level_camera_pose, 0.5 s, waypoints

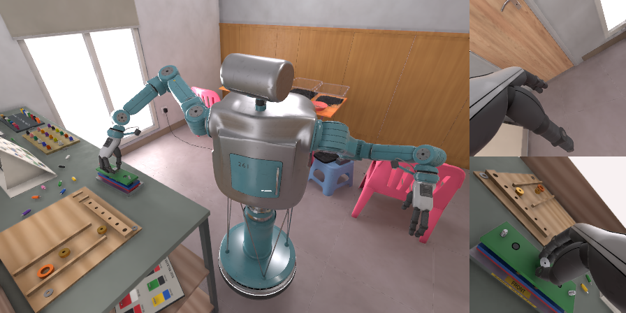R -526 595 803, -1 100 -2, -47 -2 -88, 14, tips 15 32 124, 24 61 125, 7 62 125. L 585 627 538, 0 100 0, 31 0 95, 96, tips 15 12 123, 21 -106 124, 4 -106 125. Base. Camera 676, -1 56 83, 100 1 0
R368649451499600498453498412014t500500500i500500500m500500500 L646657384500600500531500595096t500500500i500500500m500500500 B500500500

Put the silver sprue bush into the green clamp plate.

R368649451499600498453498412013t500499500i500501500m500501500
